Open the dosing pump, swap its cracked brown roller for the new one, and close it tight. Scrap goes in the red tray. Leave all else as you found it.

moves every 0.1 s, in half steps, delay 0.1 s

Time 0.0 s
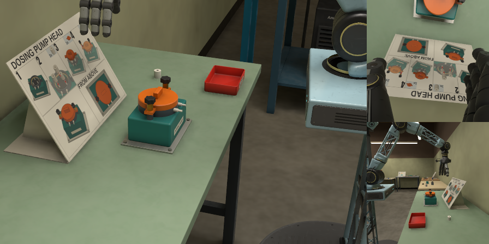C529 R450630634500600500482500402153t500408676i530590678m500590678r470590678e559523639

hold
Ri500503499r500503499
Ri500513494r500513494
Ri500520490r500520490
Ri500528483r500528483
Ri500522485r500522485
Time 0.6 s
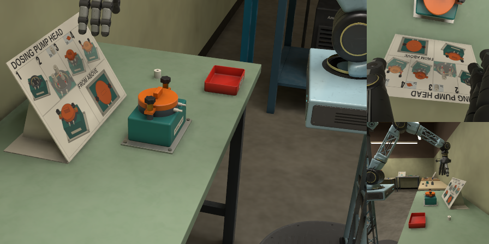C529 R450630634500600500483500402153t500408676i530610668m500590678r470610668e559523639

Ri500512491r500512491
Ri500506495r500506495
Ri500503497r500503497
hold
R503502499500504500500t500504500m500497500
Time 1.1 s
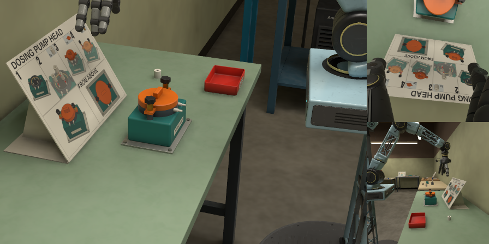C529 R450630634499600500483500402153t500407676i530622660m500590678r470622660e559523639

R506504496500512500500t500507500m500493500
R509504492500516500500t500510500m500490500
R509504492500516500500t500510500m500490500
R511506491500522500500t500510499m500490499
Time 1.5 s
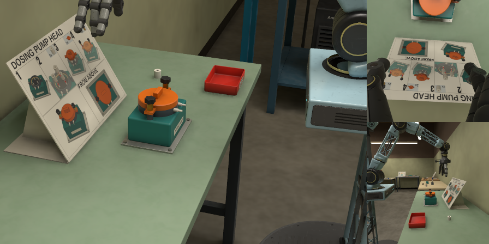C529 R451631633499600500472500404139t500418676i530621660m500579679r470621660e560523638

R514508488500528500500t500508499m500490499
R516508484500532500500t500507500m500489500
R518510483500536500500t500506500m500489500
R518512483500538500500t500507500m500489500
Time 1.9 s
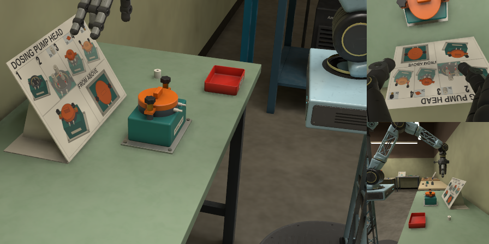C529 R454633630499600500450500414117t500426676i530621660m500566678r470621660e562522635

R519512481500538500500t500507500m500489500
R521512481500540500500t500508500m500489500
R521512481500542500500t500508499m500489500
R523512480500542500500t500509500m500488500
